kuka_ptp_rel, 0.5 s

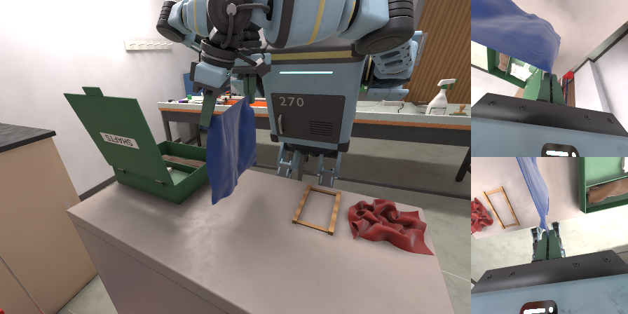R joints 152 34 -100 123 121 -83 85, 354 -112 293, 0 0 -100, -1 -100 0, 2. L joints 136 -7 -103 48 128 -77 161, 574 -114 291, 0 -34 -94, 94 31 -12, 2. Torso joints 418. Base. Camera 943 169 420, -78 -45 -44, -48 88 -5

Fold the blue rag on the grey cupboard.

R: PTP_REL {A1 0.01, A2 0.16, A3 0.00, A4 0.09, A5 -0.01, A6 -0.05, A7 -0.05}
R: GRIP(0.4)
L: GRIP(2.1)
